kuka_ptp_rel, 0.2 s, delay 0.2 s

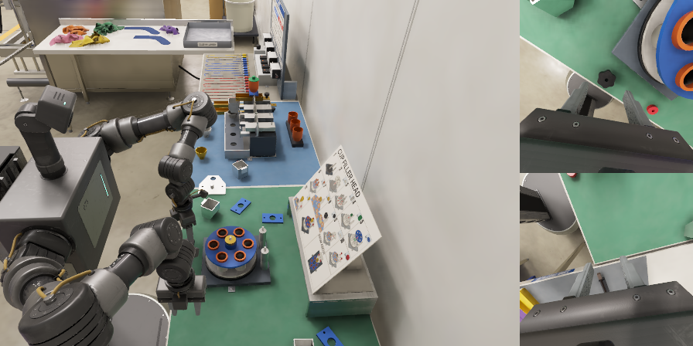R joints 134 44 -121 130 -72 25 -96, 410 -300 1018, 0 0 -100, 100 -5 0, 48. L joints 108 9 -108 130 -67 4 52, 367 81 891, 0 0 -100, 40 -92 0, 63. Torso joints 671. Base. Camera 538 -779 1869, 8 77 -64, 100 -8 3

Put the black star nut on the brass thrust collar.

R: PTP_REL {A1 -0.17, A2 0.00, A3 -0.13, A4 -0.38, A5 -0.02, A6 -0.04, A7 -0.40}
L: PTP_REL {A1 -0.24, A2 -0.06, A3 -0.15, A4 -0.46, A5 0.02, A6 -0.03, A7 -0.40}
